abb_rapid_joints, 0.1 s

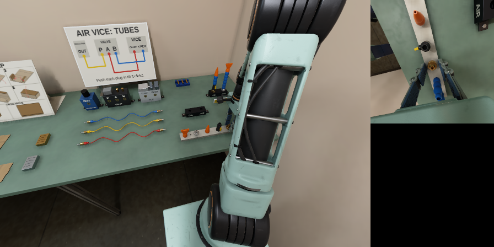R joints 22 25 -10 112 6 43 -125, 417 -219 38, 0 0 -100, 100 1 0, 38. Torso joints 324. Base. Camera -4 117 598, 65 -15 -75, -23 -97 0
MoveAbsJ [21.6,25.1,-9.7,112.4,6.3,43.0,-125.2], vmax, fine, tool0;
g_MoveTo 37.8;
Set_torso [323.9];
Set_base [0.0,0.0,0.0];

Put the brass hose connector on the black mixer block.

MoveAbsJ [21.6,25.0,-9.7,112.4,6.3,43.1,-125.2], vmax, fine, tool0;
g_MoveTo 0.1;
Set_base [0.1,0.0,0.0];
